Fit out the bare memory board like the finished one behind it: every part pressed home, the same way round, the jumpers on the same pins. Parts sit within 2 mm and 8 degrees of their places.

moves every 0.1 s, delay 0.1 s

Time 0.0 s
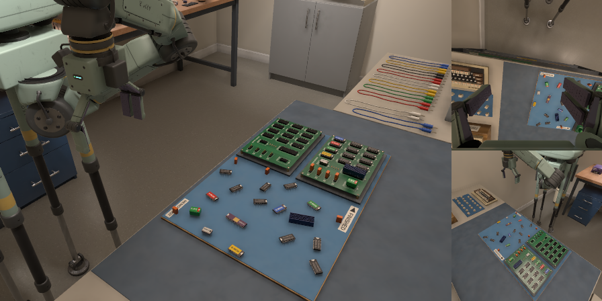C535 R447582380500600500543500590120e466563457

hold
B505502500
B516508500
B530516500
B541522500
B543523500
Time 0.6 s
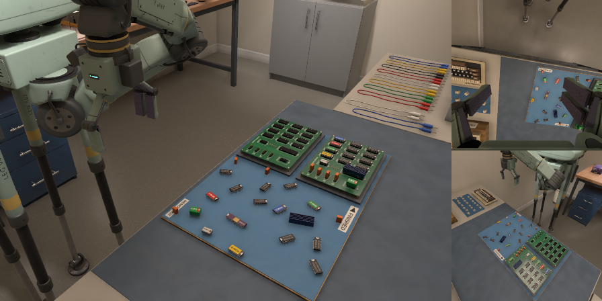C535 R456582380500600500543500590120e473563458

B539520500
B527514500
hold
hold
hold
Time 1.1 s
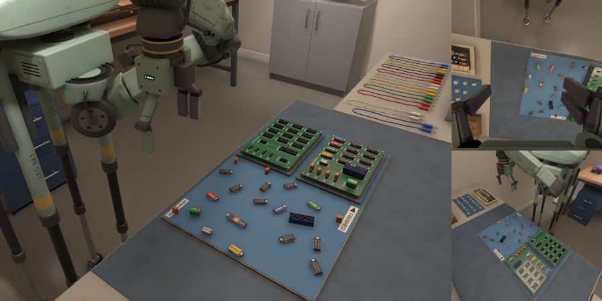C535 R472582381500600500543500590120e492563458

hold
hold
hold
R501500502
R510501510500501500500
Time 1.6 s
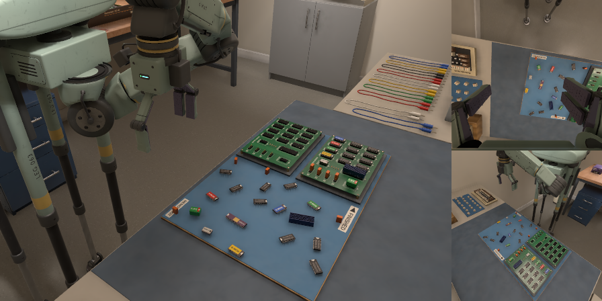C535 R471582381500600500543500590120e491563458

R521502520500502500500e499506522
R534509531500502500500e497510537
R542517539500503500500e496515545
R548524545500504500500e489512553
R550527547500504500500e480504555
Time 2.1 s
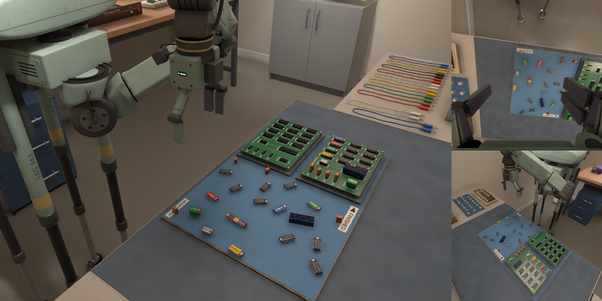C535 R487587395500600500547501588120e490568472

R551529549501504500500e476502551
R550530548501504500500e481509541
R550532546500504499500e488520533
R549533545500503499500e487515529
R546534544500503499500e488513524
